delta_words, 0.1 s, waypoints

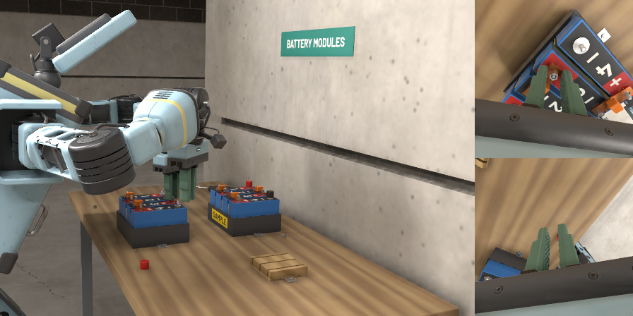R -103 297 1193, 0 100 0, -38 0 -92, 13. L -175 374 1500, 0 100 0, -58 0 -82, 19. Base. Camera 495, 0 17 98, 100 -3 0

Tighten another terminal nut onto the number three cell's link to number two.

R right 0 tipaway 1 L right 0 ccw 1 close 5 B500501500
